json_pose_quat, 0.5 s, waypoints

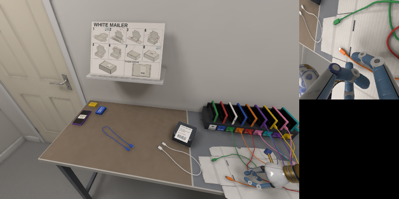R 393 -233 60, 23 58 -78, -27 -73 -63, 23, tips 0 28 102, 13 7 146, -13 8 146. Base. Camera 26 166 720, 79 13 -60, 17 -99 0
{"arm": {"position": [0.393, -0.233, 0.060], "rotation": [0.327, -0.928, 0.167, -0.067], "gripper": 0.023, "thumb": [0.000, 0.028, 0.102], "index": [0.013, 0.007, 0.146], "middle": [-0.013, 0.008, 0.146]}, "base": [0.000, 0.000, 0.000]}

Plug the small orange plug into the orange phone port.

{"arm": {"position": [0.375, -0.228, 0.053], "rotation": [0.323, -0.937, 0.129, -0.043]}}
